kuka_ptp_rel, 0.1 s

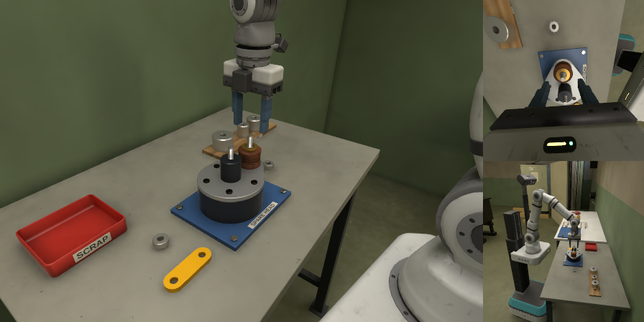R joints 0 10 117 0 53 78, 485 1 185, 1 0 -100, -98 -21 -1, 56. Torso joints 462. Base. Camera 73 395 432, 64 -57 -52, -66 -75 2

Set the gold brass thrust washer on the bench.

PTP_REL {A1 0.07, A2 0.08, A3 -0.06, A4 -0.01, A5 -0.02, A6 -0.06}
